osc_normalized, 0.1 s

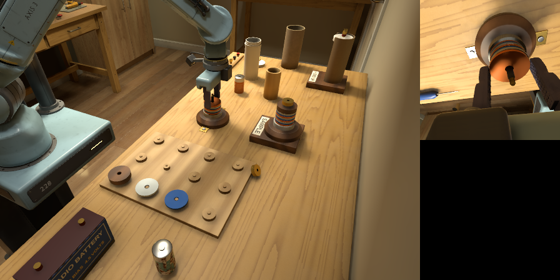R 485 355 71, 1 1 -100, -1 -100 -1, 49. Camera 785 -280 473, -35 69 -63, 90 44 -2

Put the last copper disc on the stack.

[0.000, 0.000, -0.002, 0.000, 0.000, 0.000, -0.64]
